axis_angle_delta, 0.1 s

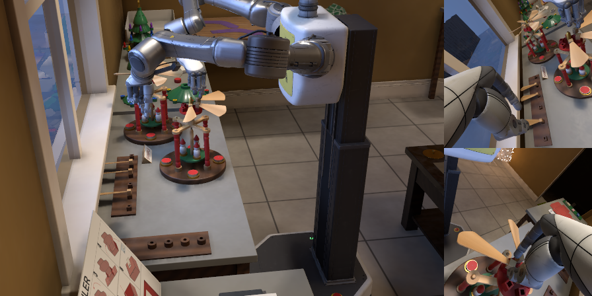R 435 -43 301, 0 0 -100, -44 90 0, 9, tips 16 33 134, 17 69 136, 7 47 80, -11 44 71. L 615 258 372, 0 0 -100, -34 94 0, 9, tips 15 -32 135, 16 -68 135, 7 -47 80, -11 -43 71. Base. Camera 543 1747 1015, -9 -88 -47, -99 12 -2

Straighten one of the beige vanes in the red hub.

right position: -0.2 0.4 -1.4; rotation: -0.05 0.12 -0.99 0.7; thumb: 0.1 0.0 0.0; index: 0.0 -0.1 0.0; middle: 0.0 0.0 0.0; ring: 0.0 0.0 0.0
left position: 0.0 0.0 0.0; gripper: 1.0; thumb: 0.0 0.0 0.0; index: 0.0 -0.1 0.0; middle: 0.0 0.0 0.0; ring: 0.0 0.0 0.0
base: 0.0 0.0 0.0
